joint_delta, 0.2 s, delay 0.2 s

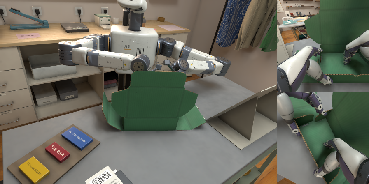R joints 100 18 -91 89 94 -85 42, 505 1 42, -41 -21 -89, 77 45 -46, 96, tips 15 -8 122, 21 104 125, 4 104 125, -12 107 121, -28 104 102. L joints 76 60 -75 134 39 -69 109, 516 133 55, 29 -51 -81, -94 -32 -13, 96, tips 16 11 123, 25 -111 122, 4 -108 125, -12 -108 121, -28 -105 101. Torso joints 550. Base. Camera 1174 -130 562, -83 15 -54, 11 99 10

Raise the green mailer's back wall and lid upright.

R525509524509524466477485t500506503i500488501m500492501r500488500l500489505 L497500499495508503505495t501498501i478502497m513503500r500500500 T499 B500500500
